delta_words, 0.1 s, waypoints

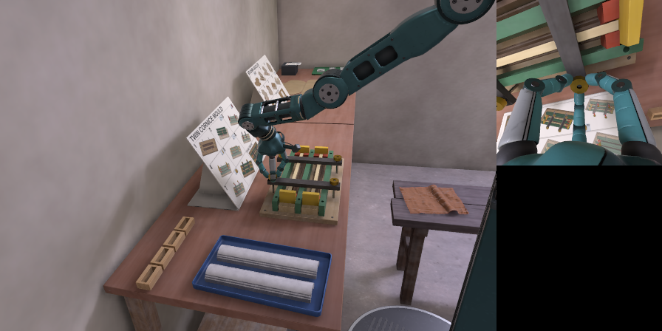R 38 613 1057, 0 100 0, -88 0 -48, 24, tips 0 -20 152, 17 10 152, -18 10 152. Base. Camera 701, -4 47 88, 100 8 0

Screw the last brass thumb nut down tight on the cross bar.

R near 1 ccw 14 open 4t500497500i502501500m500500500 B500500500
